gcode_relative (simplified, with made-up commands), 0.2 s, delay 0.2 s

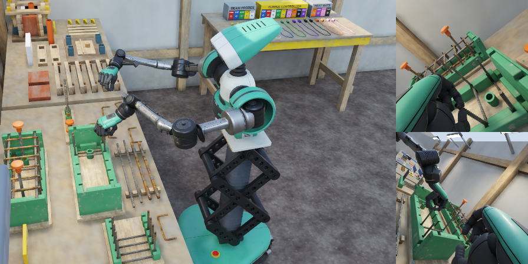R 577 -302 240, 26 51 -82, 37 73 57, 9, tips 18 30 106, 18 64 108, 6 43 74, -10 40 66, -21 39 60. L 624 -42 152, 18 0 -98, -98 -7 -18, 0, tips 17 -36 106, 19 -54 108, 7 -43 68, -9 -40 61, -20 -36 57. Base. Camera 696 1618 1284, -25 -80 -55, -97 25 7

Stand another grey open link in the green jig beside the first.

T1 G91 G1 X0.0 Y0.0 Z0.0 A0.0 B0.0 C0.0 S9.1
T2 G91 G1 X-0.5 Y-0.3 Z-12.1
